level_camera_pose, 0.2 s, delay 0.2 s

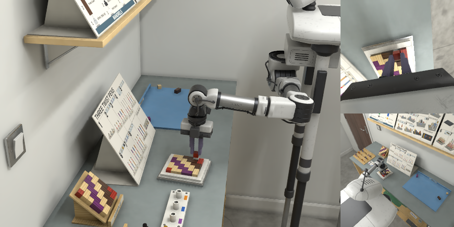R 103 853 1482, 1 100 0, 96 -1 -27, 18. Base. Camera 1780, 0 43 90, 100 -1 0
R526713621501600500596499473018 B500500500

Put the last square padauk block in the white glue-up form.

R526716620501600500596499473000
